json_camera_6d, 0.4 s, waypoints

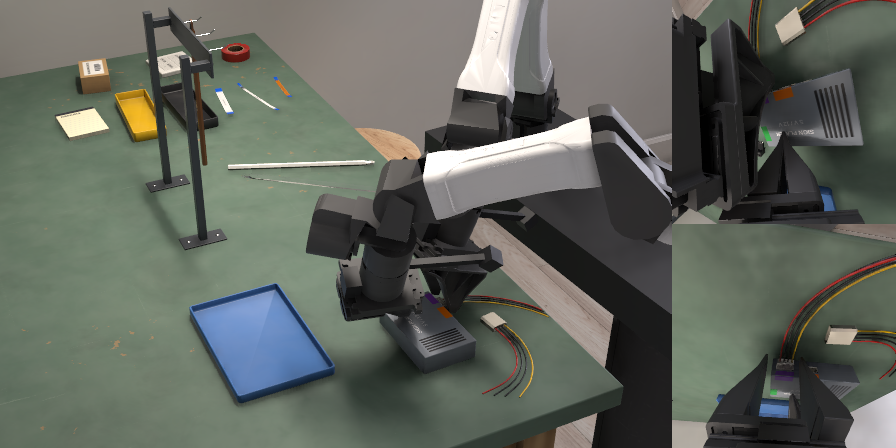R 150 98 1366, -34 87 36, 44 48 -76, 42. L 91 114 1310, -8 55 83, 20 83 -52, 0. Camera 840, -2 -84 -54
{"right": {"position": [0.150, 0.098, 1.366], "rotation": [0.830, 0.096, 0.549, 0.444, 0.482, -0.755], "gripper": 0.042}, "left": {"position": [0.091, 0.114, 1.310], "rotation": [0.977, -0.121, 0.176, 0.197, 0.829, -0.524], "gripper": 0.000}}

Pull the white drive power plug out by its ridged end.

{"right": {"position": [0.149, 0.099, 1.365], "rotation": [0.831, 0.092, 0.549, 0.444, 0.485, -0.753], "gripper": 0.032}, "left": {"position": [0.091, 0.114, 1.310], "rotation": [0.977, -0.121, 0.176, 0.197, 0.829, -0.524], "gripper": 0.000}}
